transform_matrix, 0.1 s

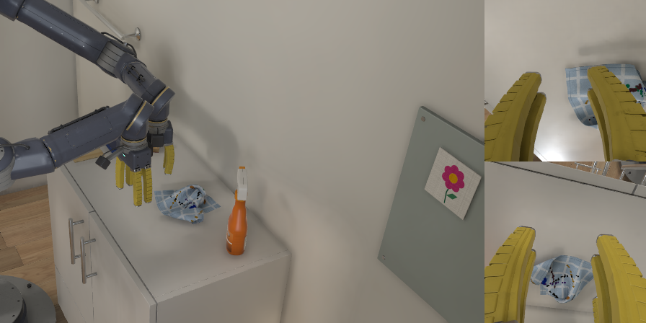R 654 -151 915, 0 0 -100, -77 64 0, 71. L 650 33 872, -1 0 -100, 89 45 -1, 54. Camera 1129 -1434 1907, -13 83 -54, 97 21 9
right matrix: -0.642 -0.767 0.000 0.654 -0.767 0.642 -0.001 -0.151 0.001 0.000 -1.000 0.915; gripper: 0.071
left matrix: -0.448 0.894 -0.006 0.650 0.894 0.448 0.000 0.033 0.002 -0.005 -1.000 0.872; gripper: 0.054

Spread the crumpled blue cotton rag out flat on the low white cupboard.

right matrix: -0.642 -0.767 0.000 0.654 -0.767 0.642 0.000 -0.151 0.000 0.000 -1.000 0.916; gripper: 0.070
left matrix: -0.445 0.895 0.001 0.661 0.895 0.445 0.000 0.007 -0.001 0.001 -1.000 0.839; gripper: 0.046
